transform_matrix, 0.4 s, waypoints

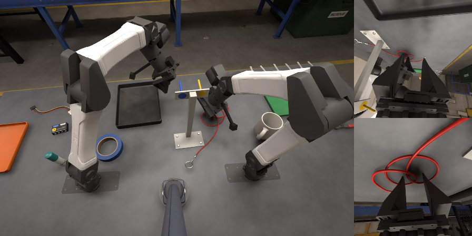R 320 -193 14, 31 17 -94, -53 85 -2, 44. L 402 10 123, -16 -50 -85, 97 -25 -4, 50. Camera -90 -4 632, 55 -3 -84, -6 -100 0
right matrix: -0.790 -0.530 0.308 0.320 -0.502 0.848 0.170 -0.193 -0.351 -0.021 -0.936 0.014; gripper: 0.044
left matrix: 0.198 0.967 -0.163 0.402 0.830 -0.253 -0.497 0.010 -0.522 -0.037 -0.852 0.123; gripper: 0.050

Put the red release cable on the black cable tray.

right matrix: -0.791 -0.532 0.302 0.320 -0.499 0.847 0.185 -0.189 -0.354 -0.004 -0.935 0.014; gripper: 0.000
left matrix: 0.193 0.969 -0.156 0.401 0.831 -0.246 -0.499 0.011 -0.522 -0.033 -0.852 0.123
